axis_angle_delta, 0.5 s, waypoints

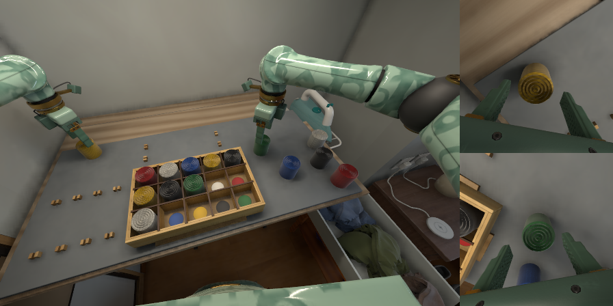R 535 -156 109, -1 0 -100, 82 -57 -1, 72. L 577 451 92, -1 0 -100, -57 -82 0, 72. Base. Camera 132 -7 492, 64 -6 -76, -9 -100 0

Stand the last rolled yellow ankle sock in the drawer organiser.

right position: 0.0 0.0 0.0
left position: 0.1 0.1 -1.9; rotation: 0.70 -0.65 0.31 0.1
base: 0.0 0.0 0.0
